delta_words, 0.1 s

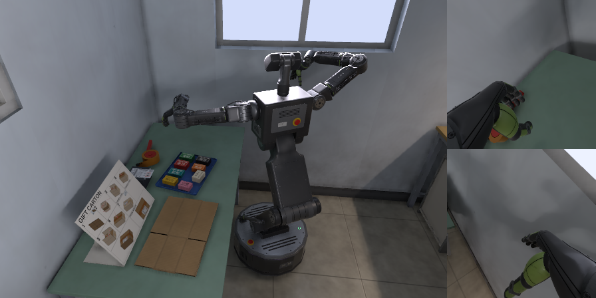R 481 801 1971, 0 100 0, -32 0 95, 96, tips 15 -12 123, 21 106 124, 4 106 125, -13 107 122, -28 104 102. L -357 1004 1760, 0 100 0, 95 0 -31, 44, tips 15 -17 124, 21 -76 125, 4 -76 125, -12 -77 122, -27 -79 109. Base. Camera 1177, -1 57 82, 100 1 0

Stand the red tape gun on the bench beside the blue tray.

R right 0 tipaway 0 L left 42 down 22 near 16 ccw 6 close 1t500500500i500500500m500500500r500500500l500500500 B500500500
